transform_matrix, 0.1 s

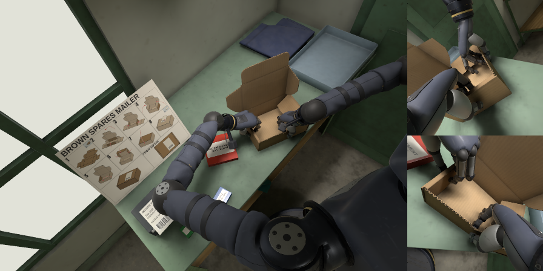R 419 -86 836, -24 0 -97, 97 0 -24, 26, tips 15 42 122, 20 54 123, 8 112 124, -12 52 121, -28 55 109. L 495 32 846, 0 -24 -97, 7 97 -23, 6, tips 15 -32 123, 18 -52 120, 5 -55 72, -10 -43 56, -22 -42 51. Camera 69 321 1712, 51 -11 -86, -43 -89 -14
right matrix: -0.001 0.971 -0.239 0.419 1.000 0.002 0.002 -0.086 0.003 -0.239 -0.971 0.836; gripper: 0.026; thumb: 0.015 0.042 0.122; index: 0.020 0.054 0.123; middle: 0.008 0.112 0.124; ring: -0.012 0.052 0.121; little: -0.028 0.055 0.109
left matrix: -0.998 0.068 0.002 0.495 0.065 0.970 -0.235 0.032 -0.018 -0.235 -0.972 0.846; gripper: 0.006; thumb: 0.015 -0.032 0.123; index: 0.018 -0.052 0.120; middle: 0.005 -0.055 0.072; ring: -0.010 -0.043 0.056; little: -0.022 -0.042 0.051

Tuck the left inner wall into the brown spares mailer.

right matrix: -0.002 0.966 -0.258 0.417 1.000 0.001 -0.003 -0.087 -0.003 -0.258 -0.966 0.821; gripper: 0.011; thumb: 0.022 0.076 0.101; index: 0.019 0.034 0.114; ring: -0.012 0.049 0.119
left matrix: -0.998 0.056 -0.012 0.497 0.057 0.964 -0.259 0.034 -0.003 -0.259 -0.966 0.830; gripper: 0.000; thumb: 0.023 -0.073 0.100; index: 0.020 -0.042 0.115; middle: 0.006 -0.049 0.067
